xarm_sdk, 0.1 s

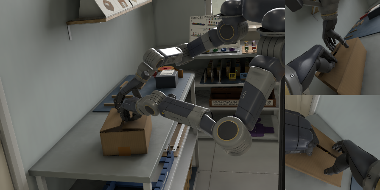R 542 -173 134, 1 0 -100, 98 -19 1, 85, tips 15 -2 125, 21 96 125, 4 99 124, -13 96 122, -27 93 108. L 539 -85 128, 24 -44 -87, -40 77 -50, 0, tips 13 -46 121, 24 -50 126, 3 -51 126, -12 -51 122, -28 -52 109. Base. Camera 546 1188 668, -4 -94 -33, -99 8 -11
right.set_servo_cartesian([542.4, -173.3, 134.5, 179.2, -0.1, 79.1])
right.set_gripper_position(749)
right.move_thumb(15.2, -1.8, 124.8)
right.move_index(21.1, 96.2, 125.3)
right.move_middle(3.8, 99.3, 124.2)
right.move_ring(-12.7, 96.3, 121.9)
right.move_little(-26.7, 93.4, 107.6)
left.set_servo_cartesian([538.6, -84.9, 127.9, -150.0, 0.3, -152.1])
left.set_gripper_position(0)
left.move_thumb(12.6, -45.8, 120.7)
left.move_index(24.4, -49.9, 125.6)
left.move_middle(2.8, -51.5, 126.0)
left.move_ring(-12.3, -50.7, 121.5)
left.move_little(-27.6, -52.2, 108.9)
base.move(0.0, 0.0, 0.0)

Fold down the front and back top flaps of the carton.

right.set_servo_cartesian([539.4, -173.0, 126.9, 180.0, 0.0, 79.3])
right.set_gripper_position(696)
right.move_thumb(15.4, -2.1, 124.7)
right.move_index(21.1, 91.8, 125.9)
right.move_middle(4.6, 91.6, 125.2)
right.move_ring(-12.7, 96.1, 121.9)
right.move_little(-27.5, 96.7, 105.9)
left.set_servo_cartesian([537.8, -83.8, 127.0, -150.3, 0.0, -152.1])
left.move_thumb(11.9, -43.8, 121.7)
left.move_index(24.9, -50.5, 126.4)
left.move_middle(3.4, -49.6, 125.1)
left.move_ring(-12.3, -51.1, 121.4)
left.move_little(-27.5, -52.1, 108.9)
base.move(-0.1, 0.0, 0.0)
